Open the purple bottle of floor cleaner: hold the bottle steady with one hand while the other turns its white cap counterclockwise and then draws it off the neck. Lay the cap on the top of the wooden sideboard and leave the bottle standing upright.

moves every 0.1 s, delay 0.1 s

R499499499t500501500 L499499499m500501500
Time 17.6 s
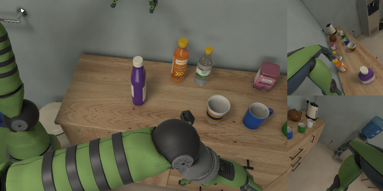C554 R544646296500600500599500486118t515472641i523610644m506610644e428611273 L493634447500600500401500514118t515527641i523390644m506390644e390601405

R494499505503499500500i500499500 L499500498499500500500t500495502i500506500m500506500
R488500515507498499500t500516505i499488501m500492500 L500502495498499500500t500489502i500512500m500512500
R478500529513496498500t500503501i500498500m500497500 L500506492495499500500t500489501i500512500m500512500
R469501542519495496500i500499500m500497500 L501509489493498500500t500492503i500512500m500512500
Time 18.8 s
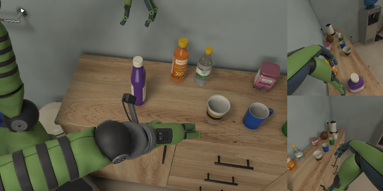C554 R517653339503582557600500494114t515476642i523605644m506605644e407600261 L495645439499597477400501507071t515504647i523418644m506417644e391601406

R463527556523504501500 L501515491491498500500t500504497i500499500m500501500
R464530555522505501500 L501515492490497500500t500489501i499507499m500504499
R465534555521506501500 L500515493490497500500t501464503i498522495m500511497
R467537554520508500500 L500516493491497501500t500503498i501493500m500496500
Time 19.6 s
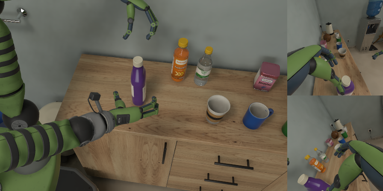C554 R495675379516546587598506480114t515476642i523605644m506605644e402600275 L497656433500590457400500501069t515501645i523417643m506417644e393601407

R483553542516514491500 L499516496492498500500
R488550534513513491500 L499515496
R494541524509509493500 L499513496497499500500
R498531517504505496500 L499510496
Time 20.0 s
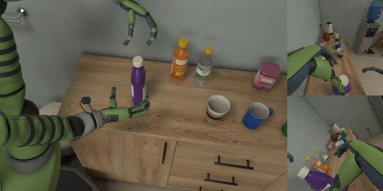C554 R490692393533528590594502465114t515476642i523605644m506605644e404609299 L497661431501586449400500499070t515502645i523417643m506417644e394602408

R500520510501501498500 L499506498
R500510505
hold
hold
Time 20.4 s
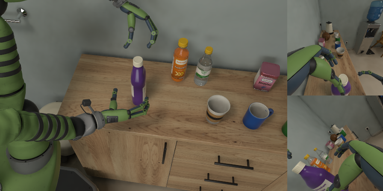C554 R490699397536525590593500463114t515476642i523605644m506605644e406616309 L497664431501586448400500498070t515502645i523417643m506417644e395602408

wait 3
R499498499 L498499498
R499498498 L498498498
hold
hold
R499499499
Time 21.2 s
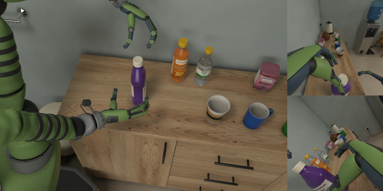C554 R490698397536525590593500463114t515476642i523605644m506605644e406616309 L497664431501586448400500498070t515502645i523417643m506417644e394602408

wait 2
R500502507500501500500 L499504499
R502506516500502500500 L500510499
R505511530499503500500 L500513499
R508513539500503500500 L501511499
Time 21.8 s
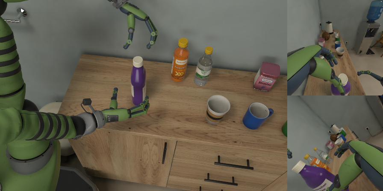C554 R491699399536526590593500462114t515476642i523605644m506605644e406617311 L497665431501586448400500498070t515502645i523417643m506417644e395602408

R509513545e499530535 L500507499
R510513545500502500500 L500503499501500501500
R510511541500501500500 L499500499
R509509536
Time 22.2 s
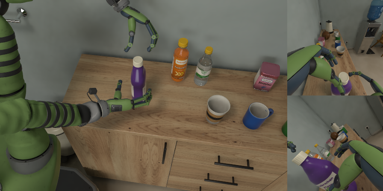C554 R494704413539526588592500460114t515476642i523605644m506605644e406626321 L497668431501586449400500498070t515502645i523417643m506417644e396602408

R507507527
R504505520
R502502511
hold
